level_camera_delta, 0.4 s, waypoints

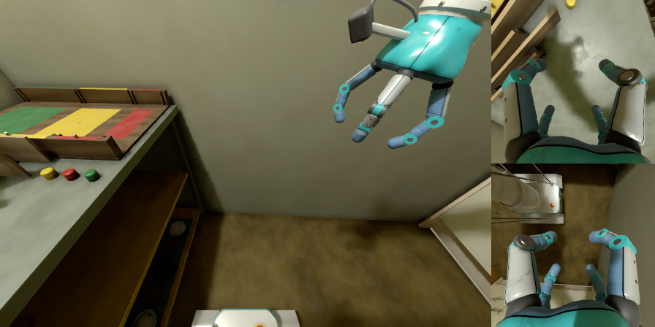R 186 130 221, -18 98 -3, 69 15 71, 66, tips 0 -40 123, 39 0 123, 0 40 123, -40 0 123. L -526 122 139, 9 100 3, 100 -9 4, 98, tips 0 56 123, 56 0 123, 0 -56 123, -56 0 123. Base. Head 0 43. Camera 268, 0 68 73, 100 0 0

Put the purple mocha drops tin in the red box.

R500500500500500500501t500500500i500500500m500500500r500500500 L417510456497474502500t500500500i500500500m500500500r500500500 B500500500
